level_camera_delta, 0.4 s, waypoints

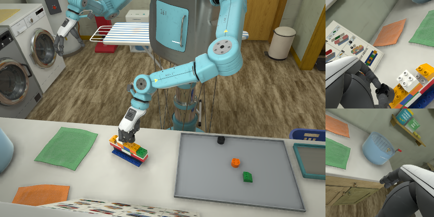R -458 512 993, 0 100 0, -73 0 -69, 96, tips 15 -12 123, 21 106 124, 4 106 125. L -152 672 567, 0 100 1, 57 -1 82, 8, tips 18 -30 107, 18 -61 109, 7 -45 63. Base. Camera 794, -3 68 73, 100 5 0

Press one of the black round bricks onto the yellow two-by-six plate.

R500500500 L497501499500499500492t500495497i501506497m500500500 B500500500
